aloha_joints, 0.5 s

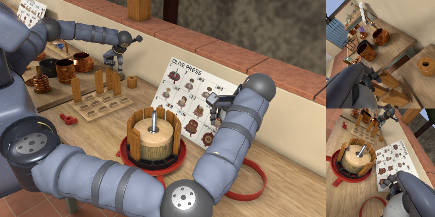R joints 96 61 -75 83 117 -84 -44, 540 -309 322, 0 0 -100, 34 94 0, 49, tips 15 3 125, 15 90 125, 6 44 75, -10 40 66, -22 39 60. L joints 103 45 -117 70 72 -95 120, 607 462 172, 1 0 -100, 11 -99 0, 34, tips 15 -13 124, 15 -81 126, 6 -43 74, -10 -40 66, -21 -39 59. Torso joints 622. Base. Camera 4 -737 833, 50 66 -56, 81 -58 4
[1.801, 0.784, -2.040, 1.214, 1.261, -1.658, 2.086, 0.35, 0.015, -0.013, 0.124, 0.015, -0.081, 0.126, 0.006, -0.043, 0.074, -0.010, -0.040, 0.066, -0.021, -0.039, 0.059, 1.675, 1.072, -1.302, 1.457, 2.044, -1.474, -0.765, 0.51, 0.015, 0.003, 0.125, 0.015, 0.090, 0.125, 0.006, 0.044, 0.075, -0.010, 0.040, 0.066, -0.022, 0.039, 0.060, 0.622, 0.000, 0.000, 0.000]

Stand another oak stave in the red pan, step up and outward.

[1.735, 0.778, -2.036, 1.203, 1.242, -1.612, 2.117, 0.06, 0.015, -0.033, 0.124, 0.015, -0.063, 0.126, 0.006, -0.043, 0.074, -0.010, -0.040, 0.065, -0.021, -0.039, 0.059, 1.675, 1.072, -1.302, 1.457, 2.045, -1.474, -0.765, 0.51, 0.016, 0.003, 0.125, 0.015, 0.090, 0.126, 0.006, 0.044, 0.075, -0.010, 0.040, 0.066, -0.021, 0.039, 0.059, 0.622, 0.000, 0.000, 0.000]
